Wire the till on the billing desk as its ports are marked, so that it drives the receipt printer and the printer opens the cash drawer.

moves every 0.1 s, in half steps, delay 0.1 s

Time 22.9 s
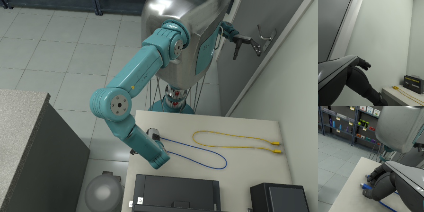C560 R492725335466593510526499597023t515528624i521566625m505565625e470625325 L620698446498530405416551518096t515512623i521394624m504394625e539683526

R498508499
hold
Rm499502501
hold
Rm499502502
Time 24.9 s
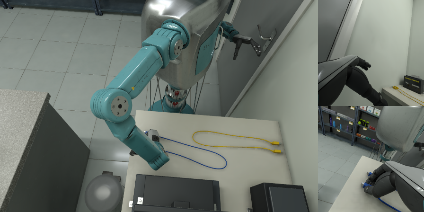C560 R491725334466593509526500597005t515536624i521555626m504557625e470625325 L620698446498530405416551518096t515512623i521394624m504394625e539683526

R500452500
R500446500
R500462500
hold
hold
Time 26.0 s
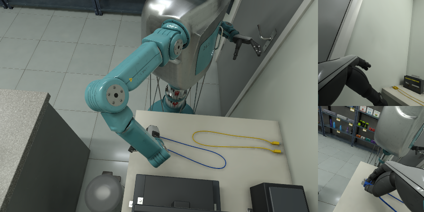C560 R491715334466593509526500597005t516544622i521564627m504564625e469617327 L620698446498530405416551518096t515512623i521394624m504394625e539683526

Rt502513494i499500499m501505499
Rt502512494i500494498m500505499
Rt502511495i500491498m499504500
hold
Rt502510495m499495501
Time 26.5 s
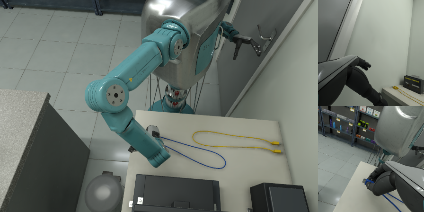C560 R491715334466593509526500597006t517550620i521569627m504572624e469617327 L620698446498530405416551518096t515512623i521394624m504394625e539683526

Rt503512494m499495501
Rt503513493m500495501
Rm501493500
Rt503514492m501492498
R504498500m501491497
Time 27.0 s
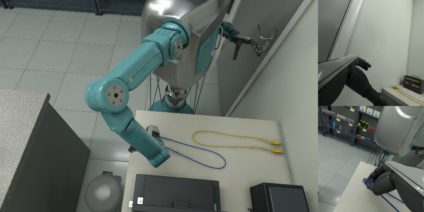C560 R491715334466593509526500597003t518550620i521569627m504568627e469617327 L620698446498530405416551518096t515512623i521394624m504394625e539683526

R529490498493492496500m501491495
R558482496487482490500t501515492m500493495
R579476494484476488500m500494495
R587474492483474486500m499496496
R590476491481474485500m499496498
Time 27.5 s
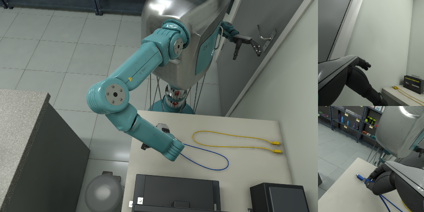C560 R507711332473596494510509599003t520550620i520570627m504566623e469619326 L620698446498530405416551518096t515512623i521394624m504394625e539683526

R587476492481474485500
R587476492481474485500
R587476492481472485500
R589478493481472485500
R588480490481474485500
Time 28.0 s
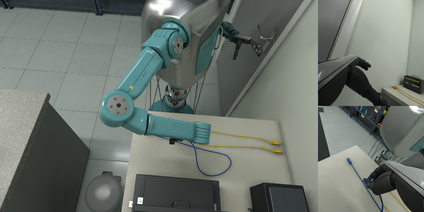C560 R531704329491596472488527596003t519551619i520570627m503567623e475633322 L620698446498530405416551518096t515512623i521394624m504394625e539683526

R588482490480474487500
R586484489480474487500
R586488489481474485500e564550488
R586492489481474485500e567544492
R587494487481472485500
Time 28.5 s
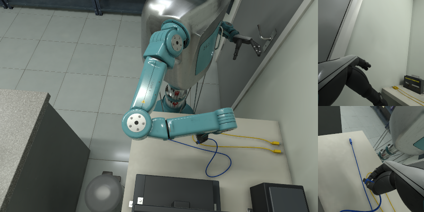C560 R556700326512589456471546584003t519551619i520570627m503567623e492650319 L620698446498530405416551518096t515512623i521394624m504394625e539683526

R586498486481472485500
R587504484481474485500
R585508483480474487500
R585510483478472486500
R585514483479472484500
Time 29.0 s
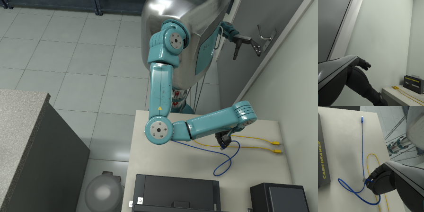C560 R580701321536577447459564565003t519551619i520570627m503567623e509658320 L620698446498530405416551518096t515512623i521394624m504394625e539683526

R586518482481474485500
R585520479481474485500
R585520479481472485500
R584522481481472485500
R585524479481474485500
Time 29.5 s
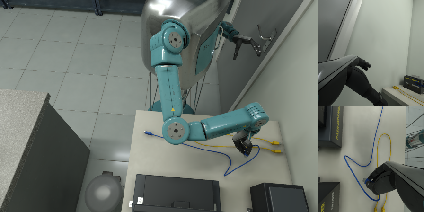C560 R604705316559561447455579541003t519551619i520570627m503567623e522662323 L620698446498530405416551518096t515512623i521394624m504394625e539683526

R586526477481474485500
R586526477481472485500
R586526477481472485500
R579526478481474485500
R568522481485478487500
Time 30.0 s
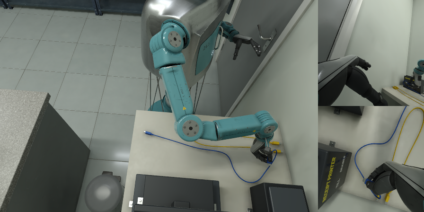C560 R628711310578543455459590516003t519551619i520570627m503567623e533665327 L620698446498530405416551518096t515512623i521394624m504394625e539683526

R542514487491486491500
R516506495
hold
R498502499500500500500
hold
hold
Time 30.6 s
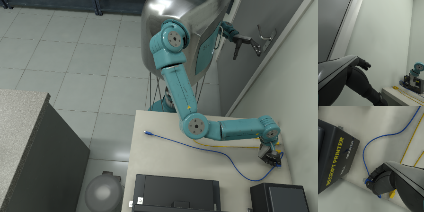C560 R634713309582538458462592510003t519551619i520570627m503567623e536666329 L620698446498530405416551518096t515512623i521394624m504394625e539683526

hold
Rt500512494i501495499m500502500
Rt501517490i501488497m500503500
Rm500503499
Rt501514491
Rm500495498
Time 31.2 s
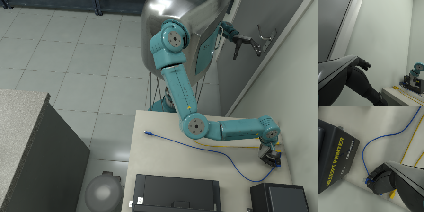C560 R634713309582538458462592510004t518553618i522571627m503573624e536666329 L620698446498530405416551518096t515512623i521394624m504394625e539683526

Rt503513492m500490498
Rm500486497
hold
hold
Rm501500500
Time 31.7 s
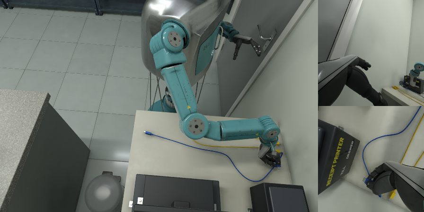C560 R634713309582538458462592510002t520552619i522571627m502567623e536666329 L620698446498530405416551518096t515512623i521394624m504394625e539683526

Rm502502500
hold
hold
Rm501496498
Rm500493497
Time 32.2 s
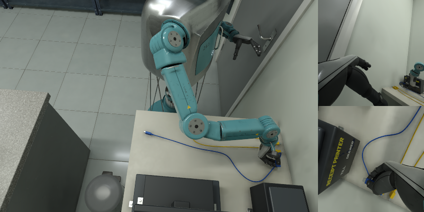C560 R634713309582538458462592510003t519553618i522571627m504571624e536666329 L620698446498530405416551518096t515512623i521394624m504394625e539683526

R499510481493500505500
R499524456485498510500
R499526444485498510500m498495500
R497518443489498508500m498493500
R498508451m498491499
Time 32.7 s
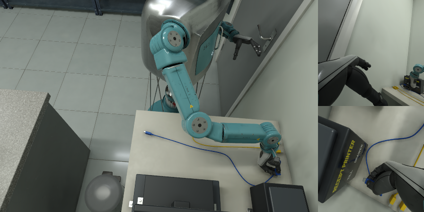C560 R634718298581539456456590500003t519553618i522571627m502570625e539665330 L620698446498530405416551518096t515512623i521394624m504394625e539683526

R496504461m500490497
R498502476m501489496
Rm503490494
R500498500499500502500
hold
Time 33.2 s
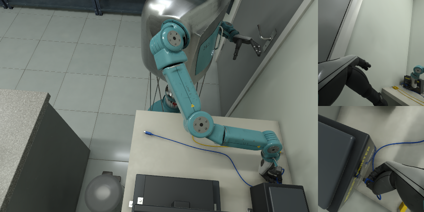C560 R634718293580540456455589499002t521552619i522571627m503566623e540664330 L620698446498530405416551518096t515512623i521394624m504394625e539683526

R500500500
hold
R501502498492502498500
R501504498483504497500
R501504498485504498500
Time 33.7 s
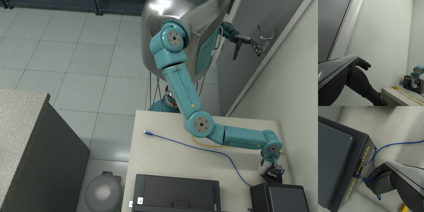C560 R634718292580536452456590495001t522552619i522571627m503566622e540665330 L620698446498530405416551518096t515512623i521394624m504394625e539683526

R500502496491502500500
R498502495
R498500492
R498500492
R499500490
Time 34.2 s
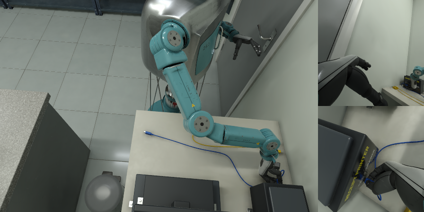C560 R634718291580534450456589491001t521552619i522570627m503566622e540665330 L620698446498530405416551518096t515512623i521394624m504394625e539683526

hold
hold
R502500492500510500500m499504502
R504500489500518500500m499506503
R501500489500506500500m499508504
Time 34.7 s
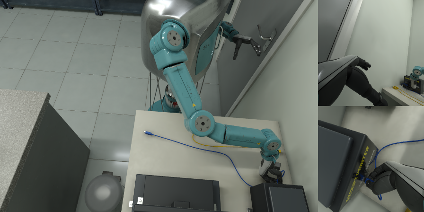C560 R634719290576535446456589495002t520553618i522571627m502570624e543665332 L620698446498530405416551518096t515512623i521394624m504394625e539683526

R496498491500486500500i500486497m500504503
R492498489498476499500t502511494m501498500
R491496491498478499500t503510494m501495498
R498496492498496499500
R504498493499514502500
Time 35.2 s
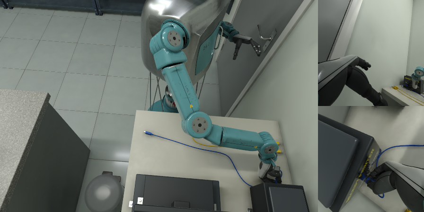C560 R633719290583534455457590490002t519555617i522572627m503572625e538665329 L620698446498530405416551518096t515512623i521394624m504394625e539683526

R507498495499524502500m500494497
R508498493498522499500m500491495
R502498492498506499500m500490495
R497498489498486499500m501488494
R493500487500476500500m501487494
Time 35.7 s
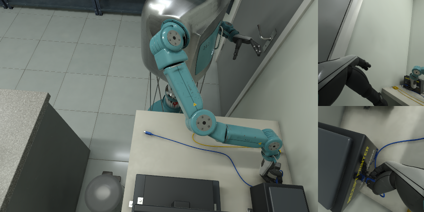C560 R634718290579534449456590493002t520554618i522572627m502569623e541665331 L620698446498530405416551518096t515512623i521394624m504394625e539683526

R493500487499478502500m501486494
R499500490497496501500
R505500491498514499500
R508500493500524500500
R509500491500522500500
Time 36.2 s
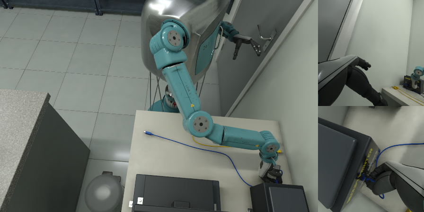C560 R633718290578535449456589493001t520552618i522571627m502567622e541665331 L620698446498530405416551518096t515512623i521394624m504394625e539683526

R504500489498506499500
R498500487498486499500
R494500485500476500500
R494500485500478500500
R500500488497496501500
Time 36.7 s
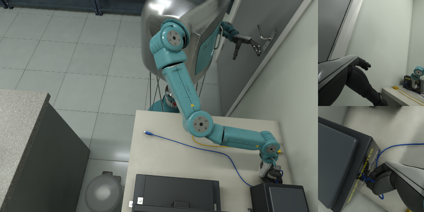C560 R633718290583535456457590490001t521552618i522571627m502566622e538664329 L620698446498530405416551517096t515512623i521394624m504394625e539683526

R503500490497512501500
R505500491498512499500
R503500490500506500500
hold
hold
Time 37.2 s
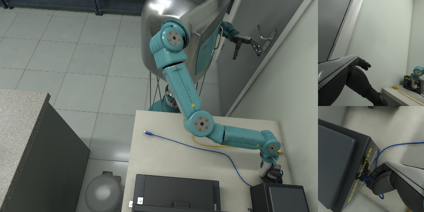C560 R633718290580535451456589492001t521552618i522571627m502566622e540665330 L620698446498530405416551518096t515512623i521394624m504394625e539683526

R502500497
R501502503
R503502504
hold
R501500503
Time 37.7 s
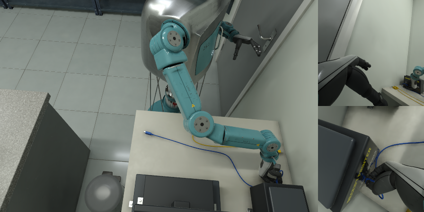C560 R633718290579535450456589492001t522552618i522571627m502566622e540665330 L620698446498530405416551518096t515512623i521394624m504394625e539683526

hold
hold
Rt494489505i500505500m500507500
Rt491476505i500509500m500511499
Rt490476505i500512500m500510497
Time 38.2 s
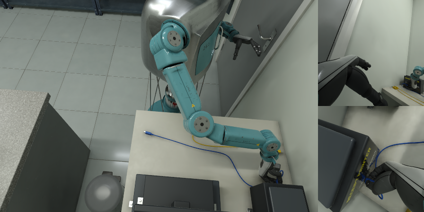C560 R633718290580535450456589492013t518544622i522574627m502570622e540665330 L620698446498530405416551518096t515512623i521394624m504394625e539683526

Rt494478502i500507500m500512499
Rt500492501i499499499m501509502
Rt502500501i499495499m501504504
Rt502504501m501500504
Rt501504500
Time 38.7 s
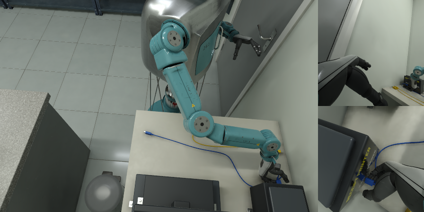C560 R633718290580535450456589492036t514528624i521577626m503581624e540665330 L620698446498530405416551518096t515512623i521394624m504394625e539683526

Rm501499501
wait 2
R500498500509500500500
R499496497515500502500
R497494496519500504500
R498494499519500504500
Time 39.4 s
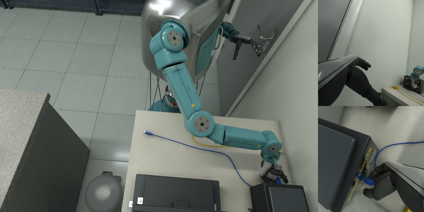C560 R633718290579539453455589498033t515530624i521577626m504581625e541663330 L620698446498530405416551518096t515512623i521394624m504394625e539683526

R500496500
R500500500504500500500
hold
hold
Rt500506500i500493499m500493500
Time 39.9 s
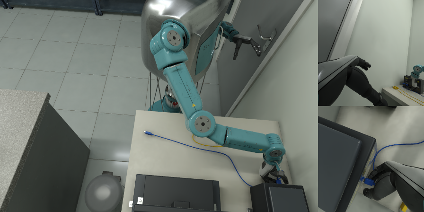C560 R633718290579543456454589505033t515530624i521577626m504581625e541662329 L620698446498530405416551518096t515512623i521394624m504394625e539683526

Rt504528492i500487500m500487501
Rt505529490i500488500m500488500
Rt504524490i500489500
Rt503516491i500487499
Rt504523486i499485498m500496500
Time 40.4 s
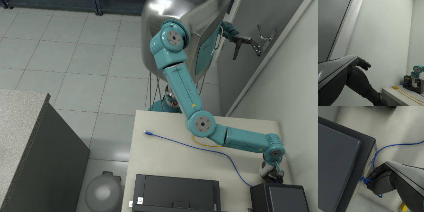C560 R633718290579543456454589505003t518552619i522572628m504569626e541662329 L620698446498530405416551518096t515512623i521394624m504394625e539683526

Rt506529479m500495499
Rt506530476m500492498
Rt506530473m500489497
Rt506529472m500485495
hold
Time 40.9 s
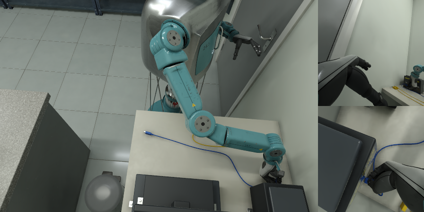C560 R633717290579543456454589505000t520559615i522575628m504573627e541662329 L620698446498530405416551518096t515512623i521394624m504394625e539683526

hold
R502502492500510500500
R505502487500518500500
R503502486500506500500t500502500
R499502486498486499500t500501502
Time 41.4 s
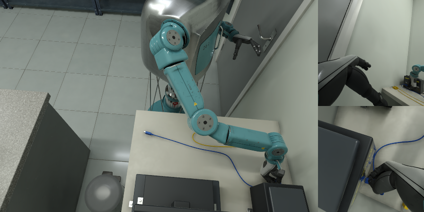C560 R634717290576544452454588508000t519560614i522576628m503573627e544662331 L620698446498530405416551517096t515512623i521394624m504394625e539683526

R494500485498476499500t502504500
R497498485498478499500t502507499
R503500486498496499500t503512496
R507500488498514499500t502516492
R509500489498524499500
